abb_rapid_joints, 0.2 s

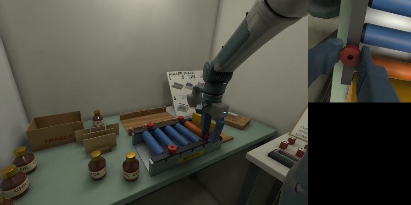R joints 30 3 121 0 56 66, 368 -199 71, -1 0 -100, 99 -11 0, 27. Torso joints 22. Base. Camera 60 212 377, 82 -46 -34, -48 -88 3
MoveAbsJ [30.3,3.1,121.4,-0.4,55.6,66.5], vmax, fine, tool0;
g_MoveTo 26.9;
Set_torso [22.3];
Set_base [0.0,0.0,0.0];

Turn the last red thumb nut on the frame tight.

MoveAbsJ [31.2,3.2,121.4,0.0,55.3,90.2], vmax, fine, tool0;
g_MoveTo 17.9;
Set_base [-0.1,0.0,0.0];
